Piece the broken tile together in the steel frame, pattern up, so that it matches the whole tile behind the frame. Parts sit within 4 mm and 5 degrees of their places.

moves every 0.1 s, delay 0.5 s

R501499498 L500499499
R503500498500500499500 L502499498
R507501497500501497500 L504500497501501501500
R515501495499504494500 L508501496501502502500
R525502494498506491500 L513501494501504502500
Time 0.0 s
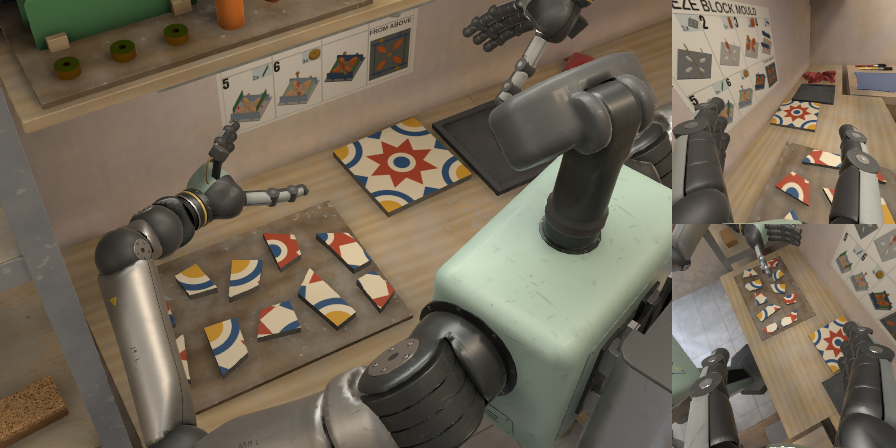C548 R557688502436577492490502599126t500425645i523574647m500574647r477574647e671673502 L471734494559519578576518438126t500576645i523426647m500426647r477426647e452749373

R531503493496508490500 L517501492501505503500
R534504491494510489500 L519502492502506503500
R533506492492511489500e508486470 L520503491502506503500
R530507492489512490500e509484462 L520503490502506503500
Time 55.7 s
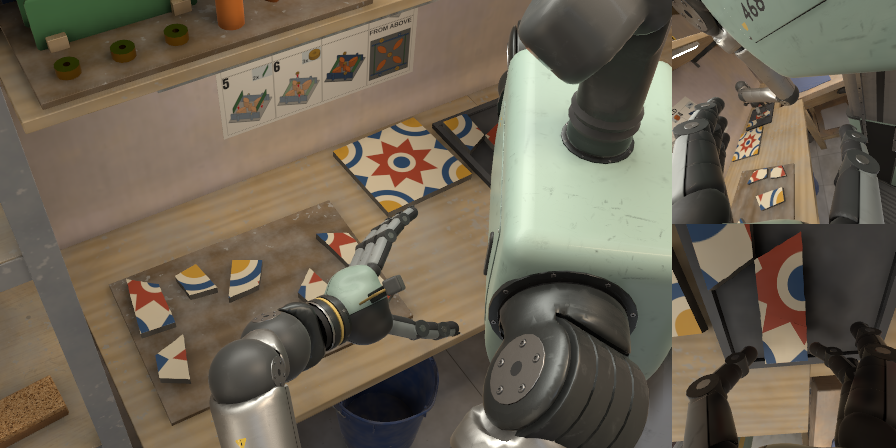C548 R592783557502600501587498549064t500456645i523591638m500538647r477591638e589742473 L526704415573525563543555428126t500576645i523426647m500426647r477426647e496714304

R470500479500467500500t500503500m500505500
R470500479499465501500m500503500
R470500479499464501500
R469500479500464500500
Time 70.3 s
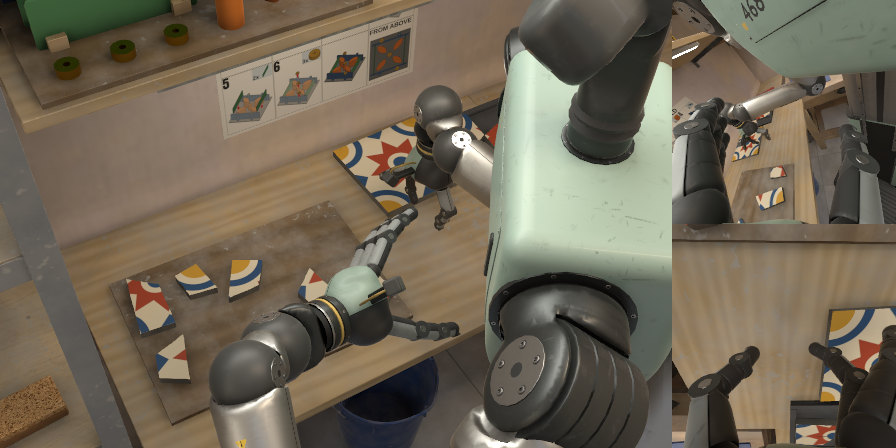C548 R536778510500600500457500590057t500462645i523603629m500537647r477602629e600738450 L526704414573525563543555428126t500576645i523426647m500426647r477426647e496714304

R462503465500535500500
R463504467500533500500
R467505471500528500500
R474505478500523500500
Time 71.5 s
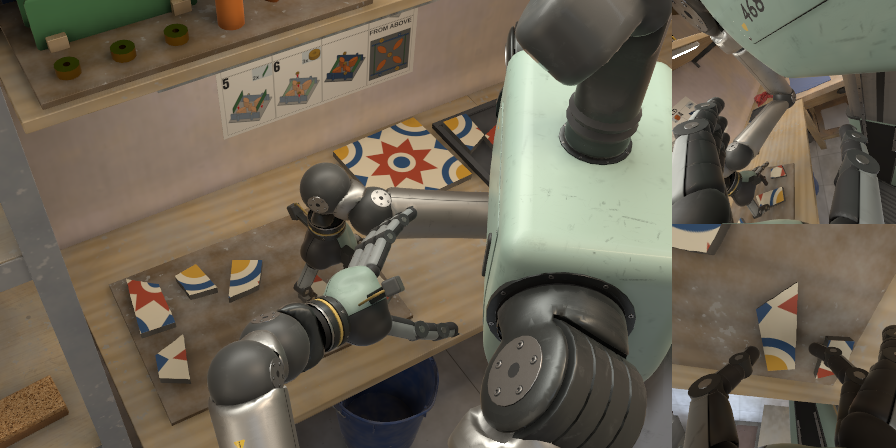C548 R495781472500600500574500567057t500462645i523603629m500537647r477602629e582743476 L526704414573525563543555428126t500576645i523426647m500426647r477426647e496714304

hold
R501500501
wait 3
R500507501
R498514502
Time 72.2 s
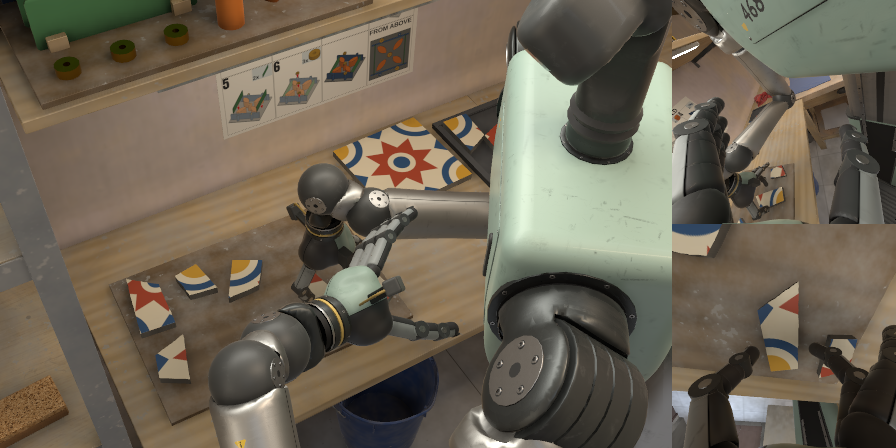C548 R494781472500600500574500567057t500462645i523603629m500537647r477602629e582743476 L526704414573525563543555428126t500576645i523426647m500426647r477426647e496714304

R499514501
R500511500
R501507500
R501504500
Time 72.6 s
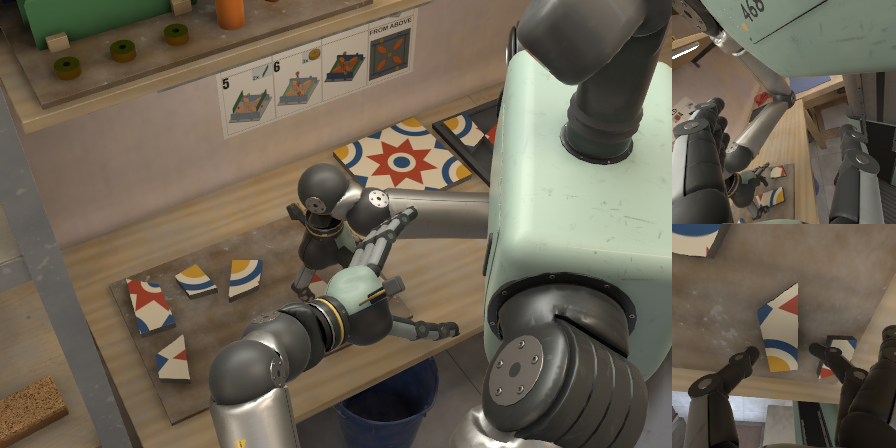C548 R494782472500600500574500567057t500462645i523603629m500537647r477602629e582743475 L526704415573525563543555428126t500576645i523426647m500426647r477426647e496714304

hold
hold
hold
Rt500503500m500496500
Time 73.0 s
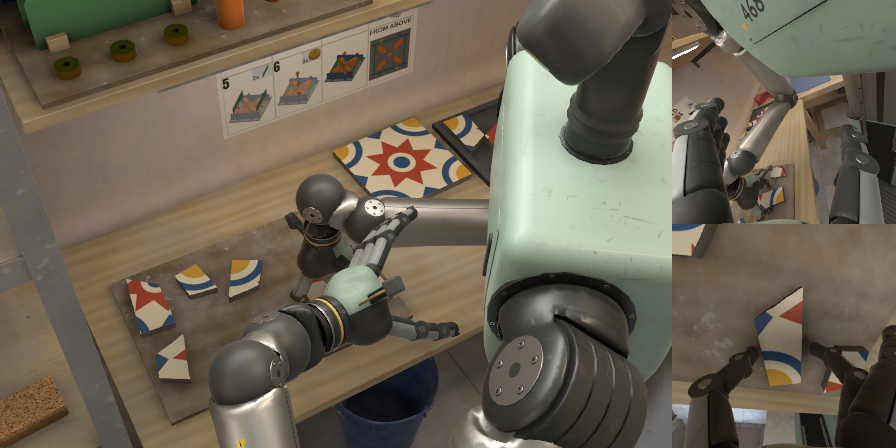C548 R493788472501600500574500567057t500462645i523603629m500537647r477602629e582743473 L526704414573525563543555428126t500576645i523426647m500426647r477426647e496714304

Rt500505500m500495500
Rm500495500
Rt500505500m500495500
Rt500499500m500495500
Rt500499500m500495500
Rm500495500
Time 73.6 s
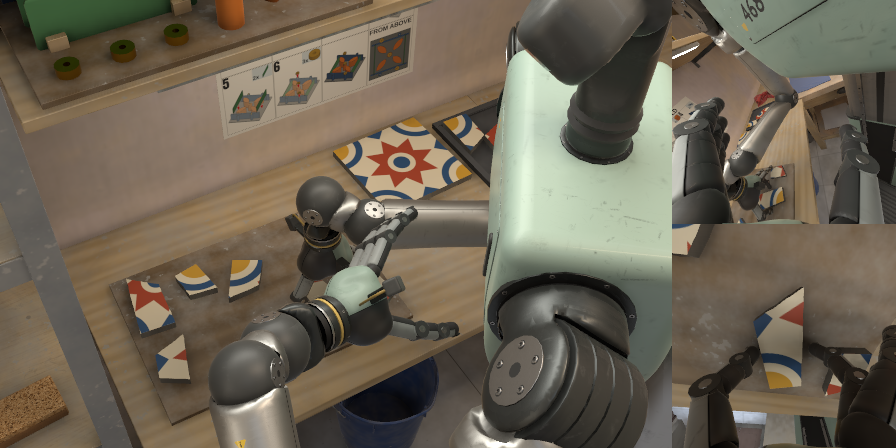C548 R494788472500600500574500567053t500464645i523603629m500534647r477602629e582743473 L526704415573525563543555428126t500576645i523426647m500426647r477426647e496714304

Rt500502500m500497500
Rt500506499i500498502m500493498r500498502
Rt500509498i500495504m500488496r500494505
R501496500t500509498i500494505m500487496
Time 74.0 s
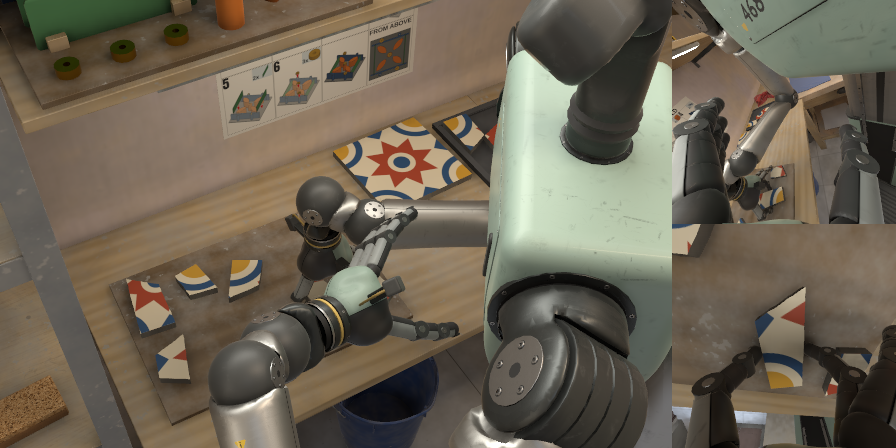C548 R494788472500600500574500567046t500465645i523603629m500529647r477602629e582743473 L526704415573525563543555428126t500576645i523426647m500426647r477426647e496714304

R501491500t500510498i500494505m500487496r500494505
R501486500i500494505r500494505
R500483500i500493505r500493505
R503482502i500493504r500493505
R507483506500501500500i500493504r500493504
R517486516500502500500i500493504m500487497r500493504
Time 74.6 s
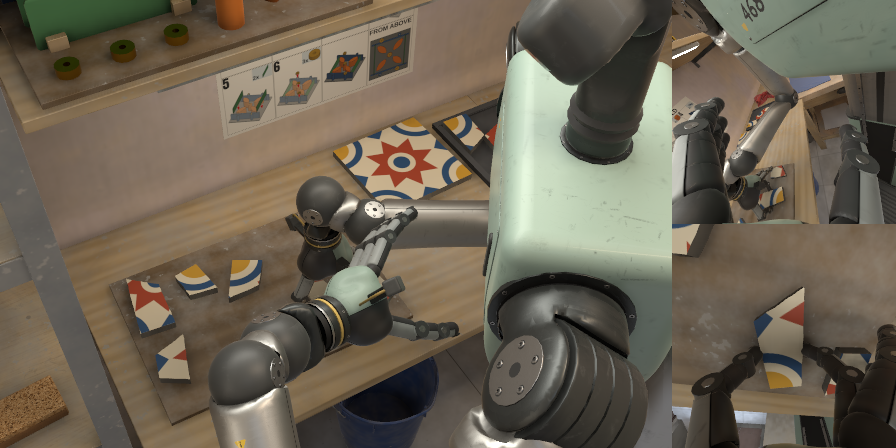C548 R494788472501600500574500567043t500467645i523599632m500527646r477598633e582743473 L526704415573525563543555428126t500576645i523426647m500426647r477426647e496714304

R530490529499503500500i500494504r500494504
R539493538499503500500i500494503r500494503
R542496541500504500500i500494503
R542498542501504500500i500494503r500498501
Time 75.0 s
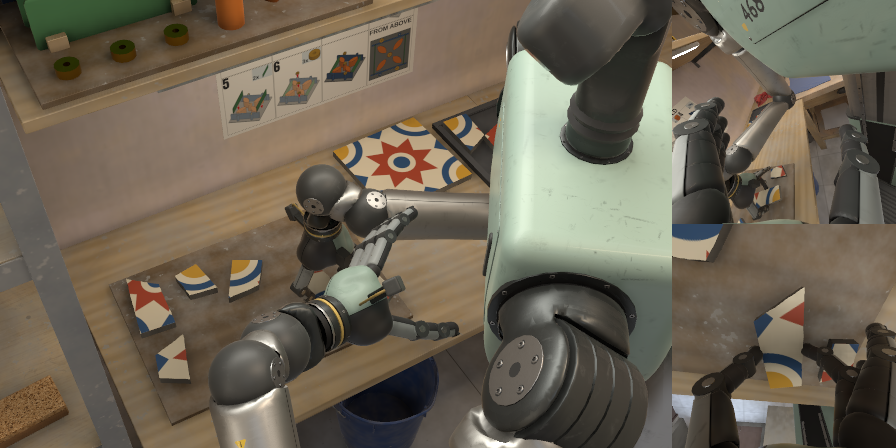C548 R494780473500600500575500567042t500467645i523590639m500527646r477590639e582743477 L526704415573525563543555428126t500576645i523426647m500426647r477426647e496714304

R541499542501504500500r500497501
R541499543501504500500
R542499544501505500500
R543499544501505500500
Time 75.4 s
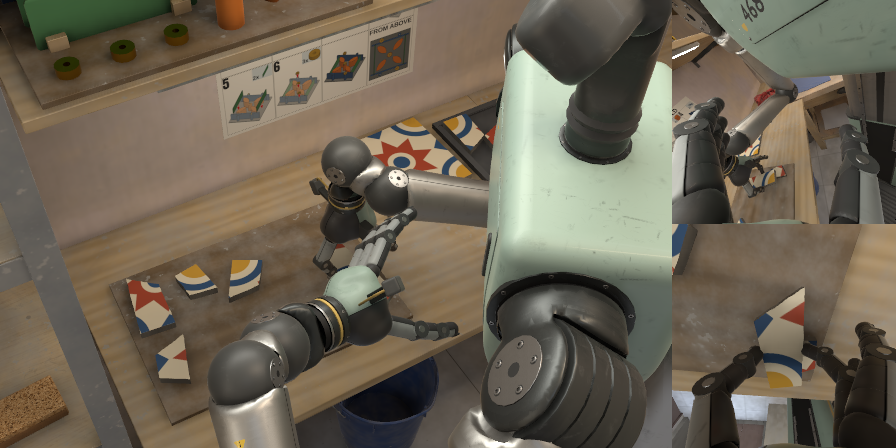C548 R508777487500600499577500563042t500467645i523582643m500527647r477582644e595740474 L526704415573525563543555428126t500576645i523426647m500426647r477426647e496714304

R543499545501504500500
R542499545501504500500
R542499544501505499500
R543499545501504499500
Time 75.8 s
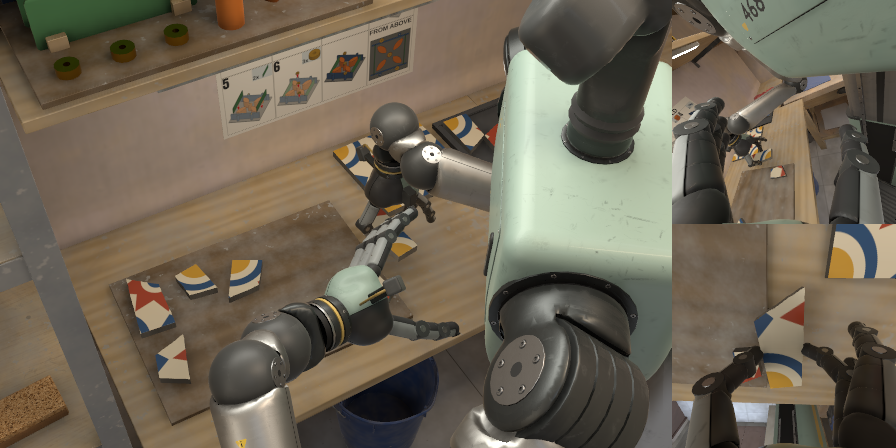C548 R527777506500600499581500558042t500467645i523578645m500527647r477578645e602738464 L526704415573525563543555428126t500576645i523426647m500426647r477426647e496714304

R543499545501504499500
R543501544501504499500
R543505545501503499500
R539509541
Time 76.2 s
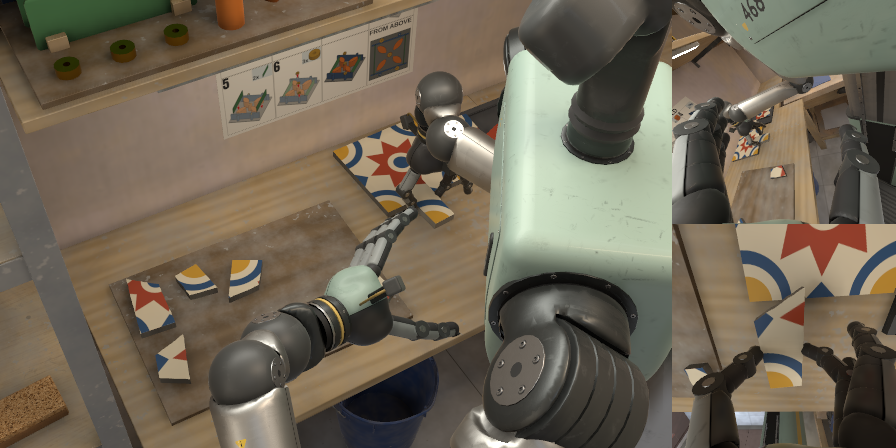C548 R546777525500600499585501552042t500467645i523577645m500527647r477578645e599739461 L526704415573525563543555428126t500576645i523426647m500426647r477426647e496714304

R533512535501501500500
R524512524
R515508514501500499500
R507503507
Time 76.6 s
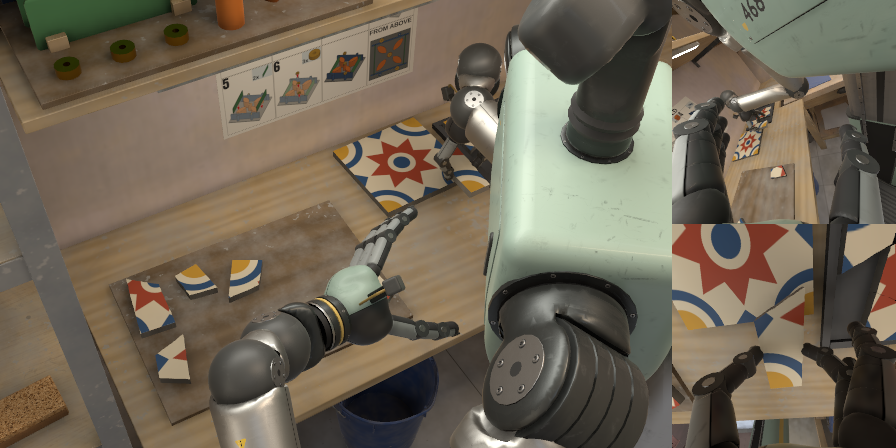C548 R565778544500600499588500547042t500467645i523577645m500527647r477578645e593741468 L526704415573525563543555428126t500576645i523426647m500426647r477426647e496714304

R503500502
hold
hold
hold
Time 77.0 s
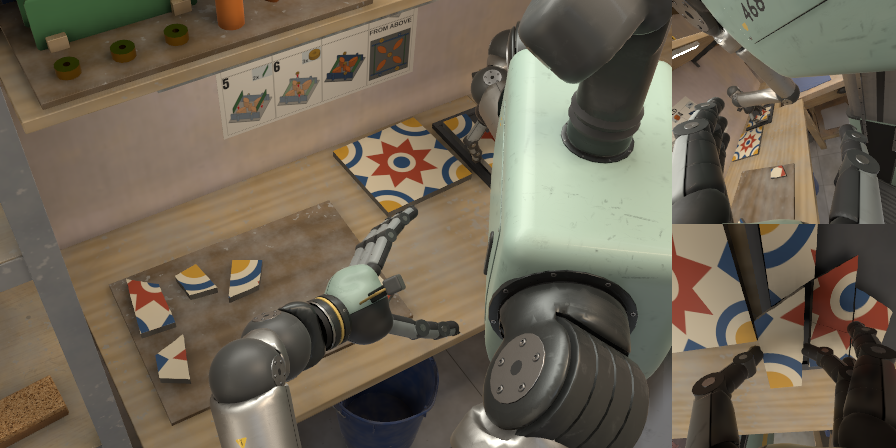C548 R578783557500600499589501546042t500467645i523577645m500527647r477578645e587742475 L526704415573525563543555428126t500576645i523426647m500426647r477426647e496714304

hold
R500500498500500499500
R500502496499500497500
R500502497
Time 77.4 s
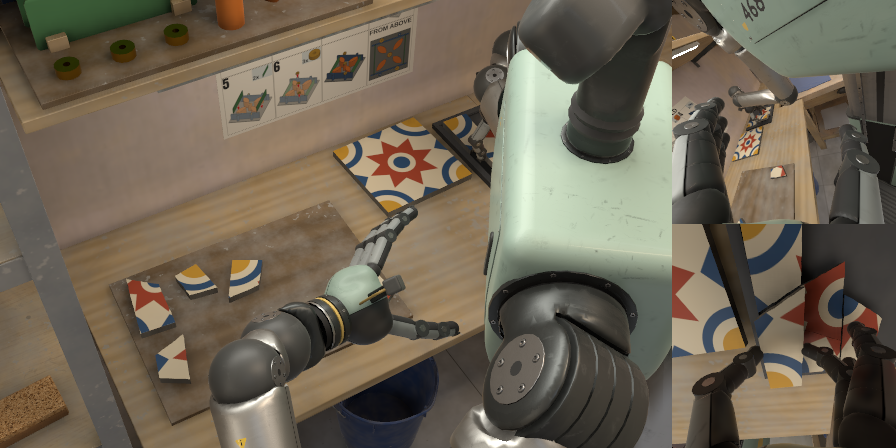C548 R579784558500600500589500546042t500467645i523577645m500527647r477578645e587742475 L526704415573525563543555428126t500576645i523426647m500426647r477426647e496714304

R501502499
R501503499
R501503499
R501501501
R501500503
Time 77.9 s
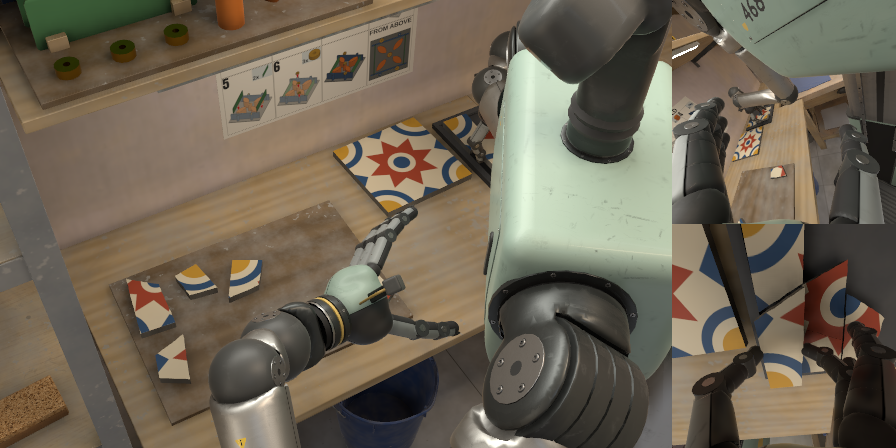C548 R579785557503600499589498546042t500467645i523577645m500527647r477578645e589742475 L526704415573525563543555428126t500576645i523426647m500426647r477426647e496714304

R499501501502500496500
R498502498505500492500
R499501497505500493500
R500500497503500496500
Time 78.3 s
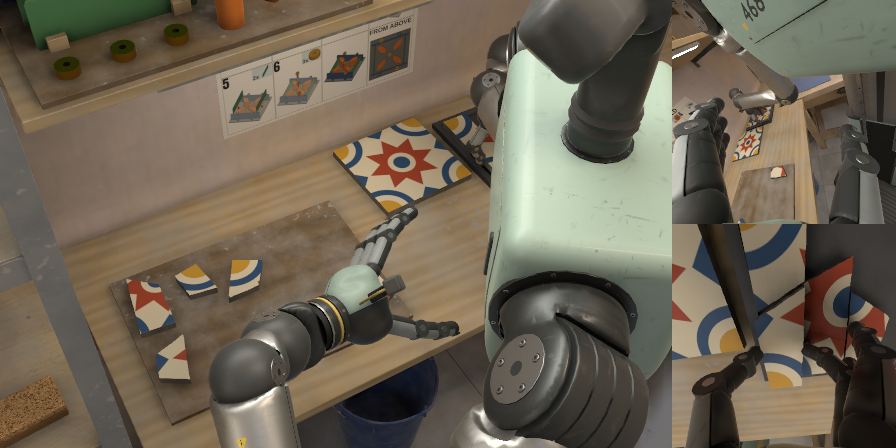C548 R579787557503600499589498546042t500467645i523577645m500527647r477578645e587742475 L526704415573525563543555428126t500576645i523426647m500426647r477426647e496714304

R500500498501500498500
hold
hold
R501499500t500507499m500490498
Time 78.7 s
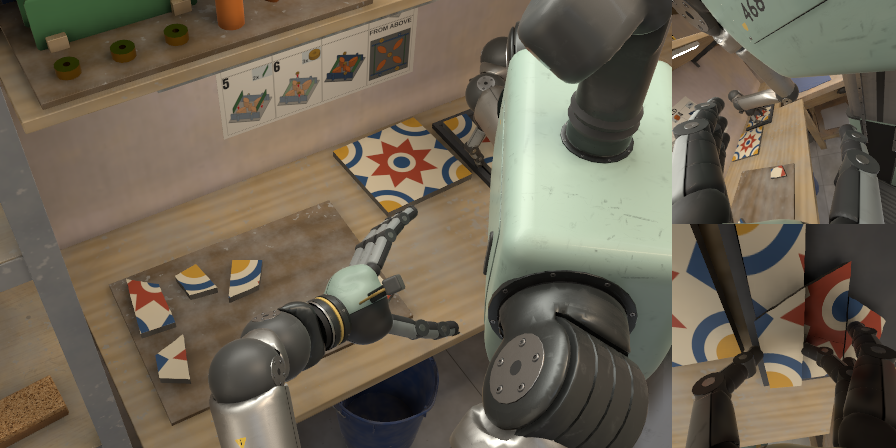C548 R578787558511599503588489546042t500467645i523577645m500527647r477578645e592741474 L526704415573525563543555428126t500576645i523426647m500426647r477426647e496714304

R501498500t500502500m500497500
Rt500499500m500501500
R501498499
R501497499t500499500
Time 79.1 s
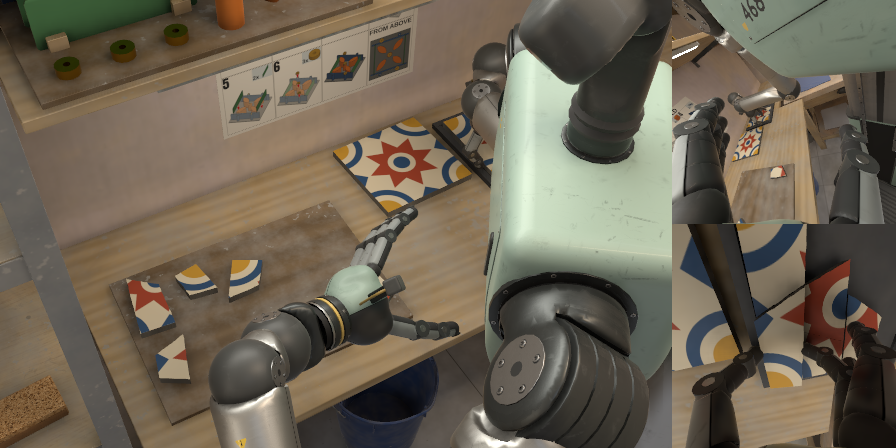C548 R578788558514599505588486546042t500467645i523577645m500527647r477578645e593740474 L526704415573525563543555428126t500576645i523426647m500426647r477426647e496714304

Rt500497500i500507497m500504500r500507497
Ri500515492m500506500r500515491
Rt500498500i500519488r500516491
Rt500500501i500516489r500515490
Rt500501500i500511492r500511492
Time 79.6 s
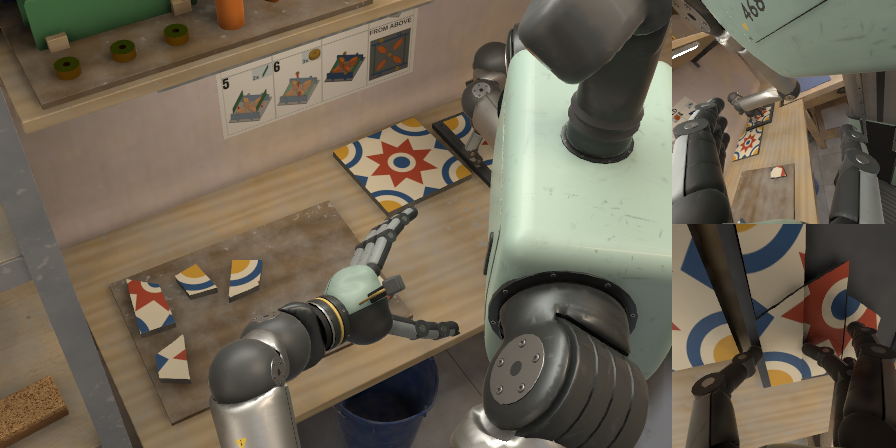C548 R578787558513599505588486546044t500466645i523577645m500528647r477578645e593740474 L526704415573525563543555428126t500576645i523426647m500426647r477426647e496714304

R501498499t500499500i500507495m500502500r500507494
R501493499t500495500m500505500
R500487499t500492500i500501499m500509500
R496485496499499503500t500489500i500502498m500511500r500503497
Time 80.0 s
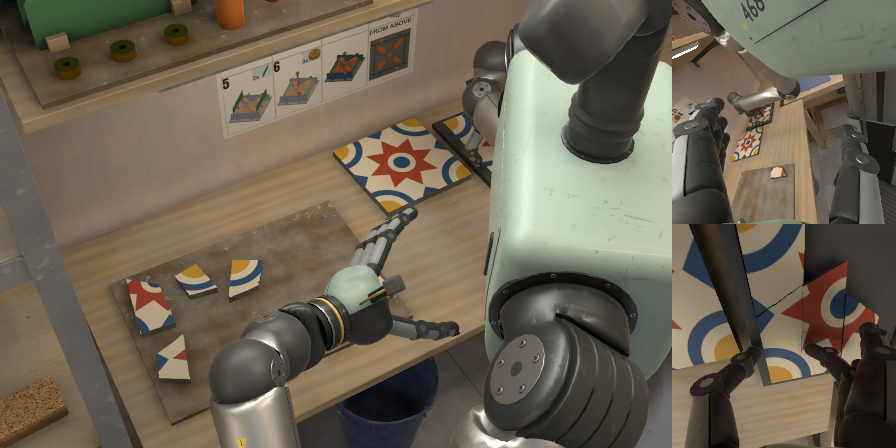C548 R578787558513599505588486546051t500464645i523593637m500533647r477593637e593740474 L526704415573525563543555428126t500576645i523426647m500426647r477426647e496714304

R489485492497499506500t500490500m500510500
R474488483496498507500
R461491475497496507500e498501494
R455495470498491506500e497502489
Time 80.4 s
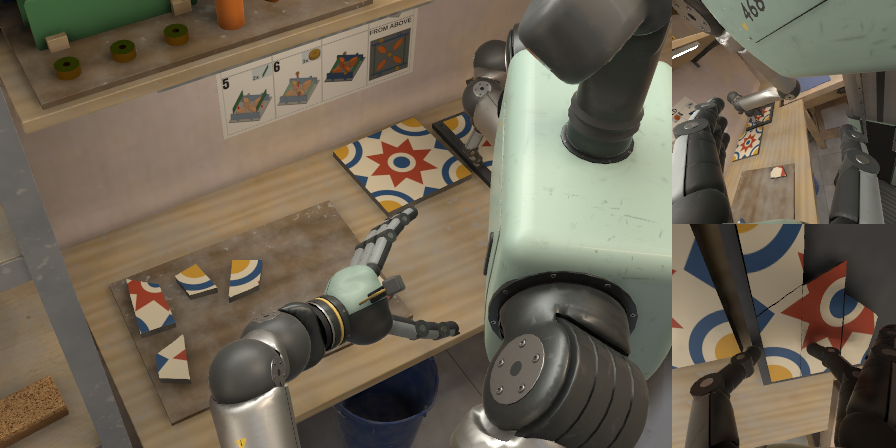C548 R578785558513599505588486546056t500462645i523601631m500536647r477600632e595740475 L526704415573525563543555428126t500576645i523426647m500426647r477426647e496714304

R454498469499487505500
R453500468501485504500t500499500
R452500468502483503500
R453500469502482503500
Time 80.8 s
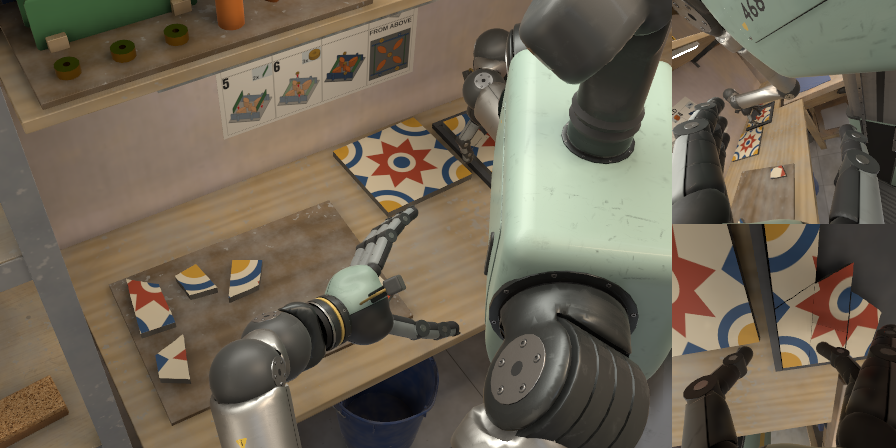C548 R569779553505600501587495548077t500452645i523601631m500547647r477600632e594740473 L526704415573525563543555428126t500576645i523426647m500426647r477426647e496714304

R453500469502482503500
R453500469501483503500
R453499469501483503500
R454499470501482504500
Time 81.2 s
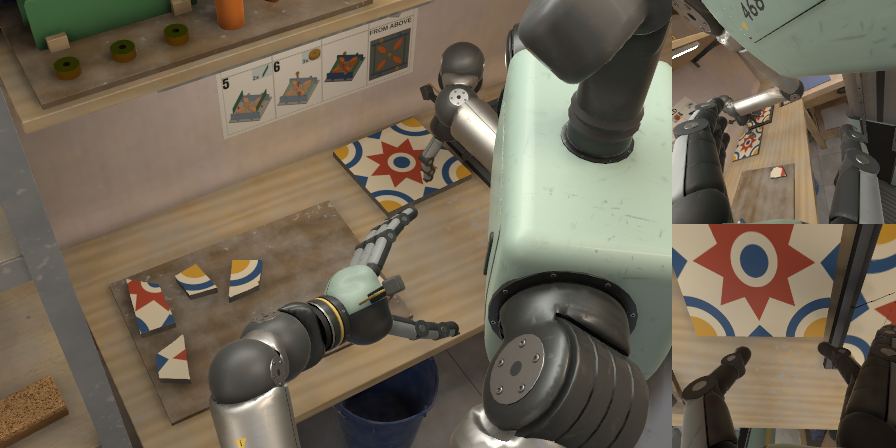C548 R551779541499600502578499562078t500451645i523601631m500547647r477600632e592741468 L526704415573525563543555428126t500576645i523426647m500426647r477426647e496714304

R454500470501482504500
R453500470501482504500
R453500471501483504500
R452500470501483504500
